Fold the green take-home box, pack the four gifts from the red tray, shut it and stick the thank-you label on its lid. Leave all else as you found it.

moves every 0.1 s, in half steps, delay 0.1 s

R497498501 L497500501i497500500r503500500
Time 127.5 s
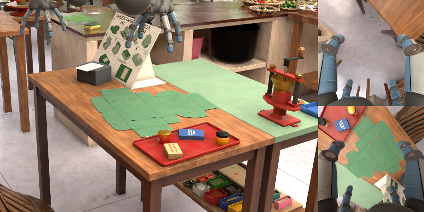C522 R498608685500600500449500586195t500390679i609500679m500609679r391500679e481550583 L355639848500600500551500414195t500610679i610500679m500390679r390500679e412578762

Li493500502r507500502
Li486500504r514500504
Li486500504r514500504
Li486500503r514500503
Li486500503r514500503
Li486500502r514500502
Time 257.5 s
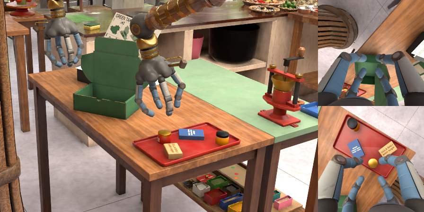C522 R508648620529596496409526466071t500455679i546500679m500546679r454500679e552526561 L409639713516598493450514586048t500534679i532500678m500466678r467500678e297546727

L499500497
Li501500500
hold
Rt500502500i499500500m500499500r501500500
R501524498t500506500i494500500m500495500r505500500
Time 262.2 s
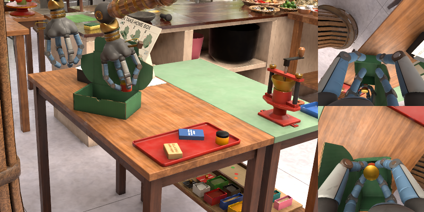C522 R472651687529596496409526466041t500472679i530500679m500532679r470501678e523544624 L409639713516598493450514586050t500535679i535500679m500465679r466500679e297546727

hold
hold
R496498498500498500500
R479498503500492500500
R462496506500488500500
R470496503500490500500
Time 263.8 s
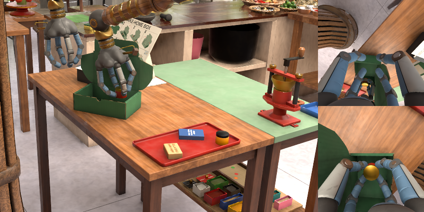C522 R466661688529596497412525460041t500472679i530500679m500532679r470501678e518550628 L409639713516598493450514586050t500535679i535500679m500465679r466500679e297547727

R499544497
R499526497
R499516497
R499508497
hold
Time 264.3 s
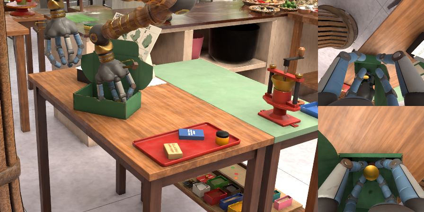C522 R467673688529596497412526460041t500472679i530500679m500532679r470501678e516557628 L409639713516598493450514586050t500535679i535500679m500465679r466500679e297546727

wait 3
Rt500510495i486499494m501485493r513500494
R501496498t500503498i495500498m500495498r504500498
R501494498t500499500i501500500m500501500r499500500
R499492497t500499500i501500500m500501500r499500500
R499486497t500498500i501500500m500502500r498500500
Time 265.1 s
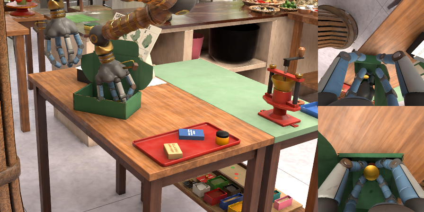C522 R467673688529596498412526460043t500471679i531500679m500534679r469501679e516557628 L409639713516598493450514586050t500535679i535500679m500465679r466500679e297547727

R502476496t500498500i502500500m500502500r498500500
R502454496t500493500i505500500m500505500r494500500
R499432497t500489499i510500499m500510499r489499500e512460499
R499414497t500487499i512500499m500512499r487499500e514446498
R503408495m500508500r491499500e516446494
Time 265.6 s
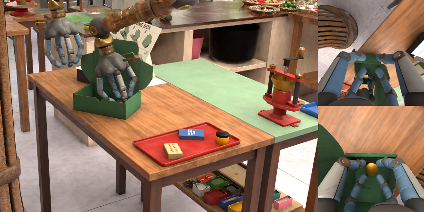C522 R467663688529596498412526460056t500463679i537500679m500539679r463501679e518552628 L409639713516598493450514586050t500535679i535500679m500465679r466500679e297547727

R525438481501500503500m500503500e534462472
R551478465503500508500e554482444
R571498450503500512500m500499500e567492421
R583498443505500513500
R586496437505500513500
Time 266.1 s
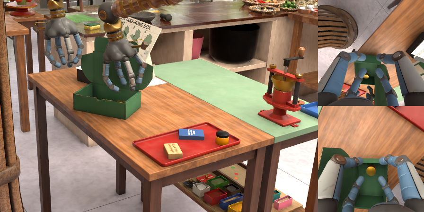C522 R475650681524597500411522460072t500455679i546500679m500546679r454500679e530542616 L409639713516598493450514586050t500535679i535500679m500465679r466500679e297546727

R584496436505498513500e567488386
R583496438505498513500e554490388
R584496441505500513500e547492385
R587496440505500513500e541492380
R588498438505498513500e533488382
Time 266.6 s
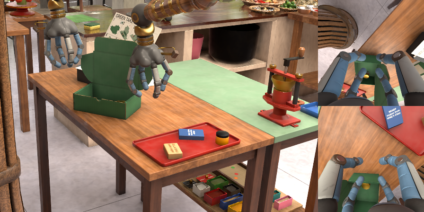C522 R498649665511599505409512460072t500454679i546500679m500546679r454500679e547539584 L409639713516598493450514586050t500535679i535500679m500465679r466500679e297546727

R585498439505498513500
R585496439505500513500
R585496439505500513500
R583498438505500513500e504498395
R585498439505500513500e499498406
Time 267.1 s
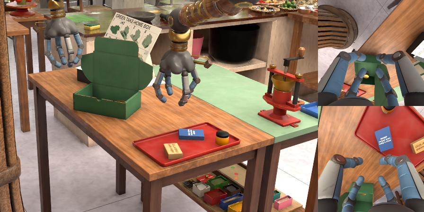C522 R521649649499600510409503459072t500454679i546500679m500546679r454500679e553537552 L409639713516598493450514586050t500535679i535500679m500465679r466500679e297546727

R584496441505498513500e495502411
R584496441505498513500e491508418
R584496441505500512500e488514428
R584498441505500513500e488514434
R582498442505498513500e487520445
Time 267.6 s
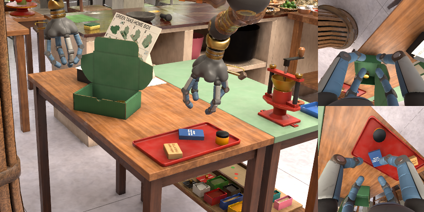C522 R544648633486598515409493458072t500454679i546500679m500546679r454500679e551538527 L409639713516598493450514586050t500535679i535500679m500465679r466500679e297546727

R568498451504498511500e489520459
R551496463504500506500e493514474
R526498479501500503500
hold
hold
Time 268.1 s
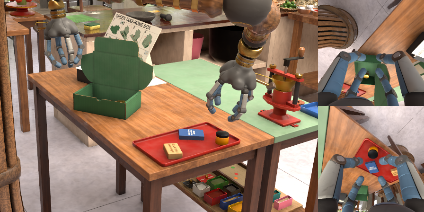C522 R560648622477596518411487457072t500454679i546500679m500546679r454500679e548542516 L410639713516598493450514586050t500535679i535500679m500465679r466500679e297547727

hold
hold
hold
hold
R496500498
hold
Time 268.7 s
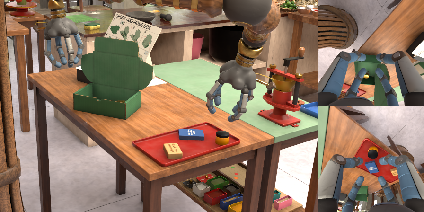C522 R560648622478596518411487457072t500454679i546500679m500546679r454500679e548541516 L409639713516598493450514586050t500535679i535500679m500465679r466500679e297547727

hold
hold
R502538496t500504500i496500500m500496500r504500500
R504578495e498554517
R504594497t500504500i496500500m500496500r504500500e498562523
R501584498t500504500i496500500m500496500r504500500e497552521
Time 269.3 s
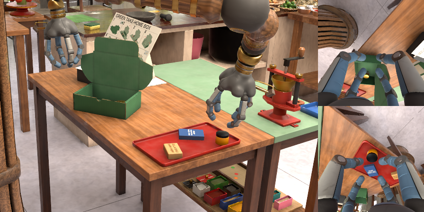C522 R560656621477596518411487457066t500457679i543500679m500543679r457500679e548547517 L409639713516598493450514586050t500535679i535500679m500465679r466500679e297547727

R499566497t500504500i496500500m500496500r504500500e497542516
R497542496t500504500i496500500m500496500r504500500e498526513
R496522498t500504500i496500500m500496500r505500500
R497512501t500504500i498499501m500496500r504500500
R497510501t500504500i499499502m500496500r505500500
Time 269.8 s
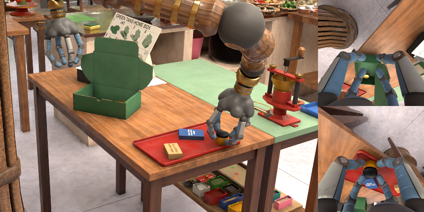C522 R561672621478596517411487457055t500463679i535501677m500538679r463500679e547556520 L409639713516598493450514586050t500535679i535500679m500465679r466500679e297547727

Rt500504500i500499502m500496500r505500500
R498506499t500504500i501499503m500496500r505500500
Rt500504500i507499503m500496500r499500500
Rt500502500m500496500
Rt500499500m500499500
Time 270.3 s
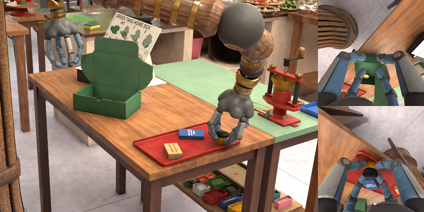C522 R561672621478596517411487457044t500469679i528502676m500533679r466500680e547557521 L409639713516598493450514586050t500535679i535500679m500465679r466500679e297547727

Rt500504498i499498501m500494498r510500497
R496504498t500509496i492498498m500488494r516500494
R496502498t500513494i487498495m500483491r520500491
R496490498m500484492
R498476499m499485493r518500492
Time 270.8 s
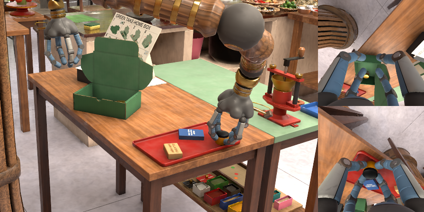C522 R560672621478596517411487457040t500470678i528501676m501530678r467500678e547557521 L409639713516598493450514586050t500535679i535500679m500465679r466500679e297547727

R497454501i487500495
R489440504i487500494r517499493e504468495
R463444517e508462506
R434458535e509472518
R416470546e510486534
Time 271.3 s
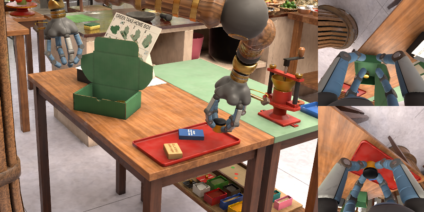C522 R555661624478596518411487457040t500470678i528501676m502530678r468500678e548550519 L409639713516598493450514586050t500535679i535500679m500465679r466500679e297546727

R408476551e510488538
R407480550e510494547
R407480550e509498549
R407480550e509500555
R407482550e508500557
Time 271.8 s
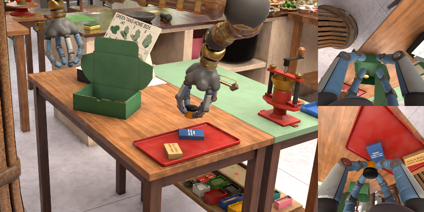C522 R531655638478596517410487457040t500470678i528501676m502530678r468500678e551546529 L409639713516598493450514586050t500535679i535500679m500465679r466500679e297547727

R407482550e506502565
R408482551i486501493r517498493e504504569
R408482551e502506574
R407482550e499510575
R407484550e496514576
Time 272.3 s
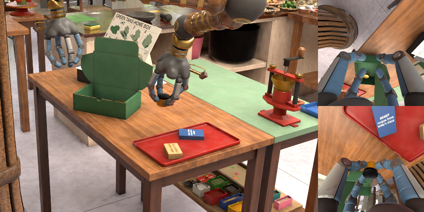C522 R506651653478596517411487457040t500470678i528501676m501530678r468500678e552546546 L409639713516598493450514586050t500535679i535500679m500465679r466500679e297546727

R408486551e493510583
R408484551e490508584
R407484550e485514586
R407486550e479516588
R408488551e477512589
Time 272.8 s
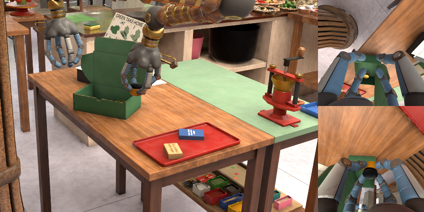C522 R481647668478596517411487457040t500470678i528501676m501530678r468500679e550548569 L409639713516598493450514586050t500535679i535500679m500465679r466500679e297546727

R412492553502500501500e471512591
R414500554
R415504556
R418510558
R421514557e449520586
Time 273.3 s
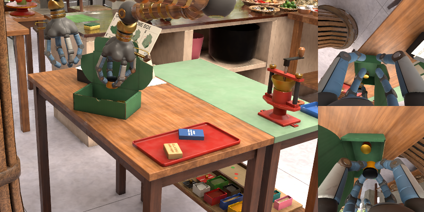C522 R457647684477596517411487457040t500470678i528501676m501530678r468500679e542553594 L409639713516598493450514586050t500535679i535500679m500465679r466500679e297547727

R425516557
R438514550
R453510537t501512495i486500494m499486494
R476504517
R493500501
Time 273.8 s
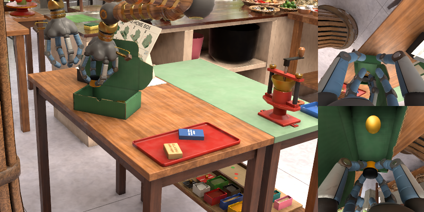C522 R441651697477596517411487457040t500470678i528501676m501530678r468500679e529558614 L409640713516598493450514586050t500535679i535500679m500465679r466500679e297546727

hold
hold
hold
hold
R501498498
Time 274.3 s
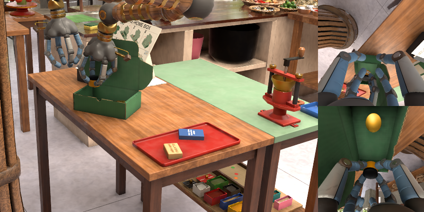C522 R440651698477596518411487457040t500470679i528501676m501530678r468500679e528558614 L409639713516598493450514586050t500535679i535500679m500465679r466500679e297546727

hold
R502498496t501512494i486499493r517499493
Rt501512494
Rt501512494
Rt501511495i485499493
R499512497t501511495
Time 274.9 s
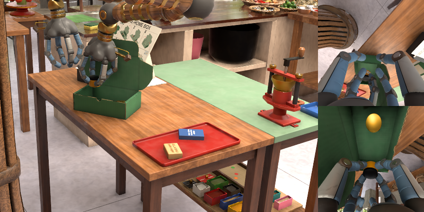C522 R440651698477596518411487457040t500470678i528501676m501530678r468500679e528558614 L409639713516598493450514586050t500535679i535500679m500465679r466500679e297547727

R498536499t501511494e490516506
R496558498t501512494i485499492m499486494
R498572499t501512494
R500570496t501511495
R502552496t501511495
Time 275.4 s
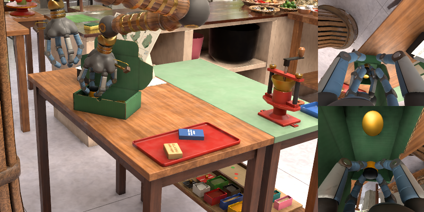C522 R440665698477596517411486457040t500470678i528501676m501530678r467500679e526565615 L409640713516598493450514586050t500535679i535500679m500465679r466500679e297547727

R499536497t501511495
R499524497t501511495r517498493e490510506
R501512498t501512494
Rt501512494
Rt501511495r517499493
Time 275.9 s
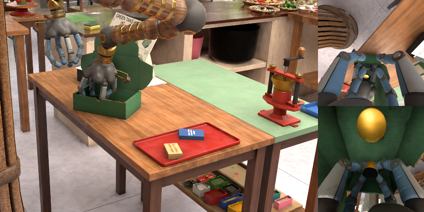C522 R440673698477596518411487457040t500470678i527501676m500530678r467500679e524570615 L409639713516598493450514586050t500535679i535500679m500465679r466500679e297546727

Rt501511495
Rt501511495
Rt501506498i492500497m500493498r509499497
R499498497t500500499i499500500m500499500r501500500
R499496497t500499500i501500500m500501500r499500500
R499494497t500498500i502500500m500501500r499500500
R501490498i502500499m500502499r499500499
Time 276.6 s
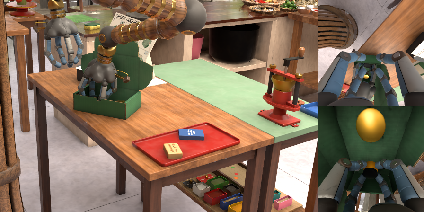C522 R440673698477596518411487457043t500469679i528502676m500531679r465500680e524570615 L409639713516598493450514586050t500535679i535500679m500465679r466500679e297546727

R502484496t500498499i502500499m500503499r498500499
R500466496t500491500i510499501m500509500r492500499
R499442497t500485501i517499503m500514501r487500500
R499420497t500482501i522499503m500518501r484500500
R499406497t500482500i522499502m500519500r483500500e514444507
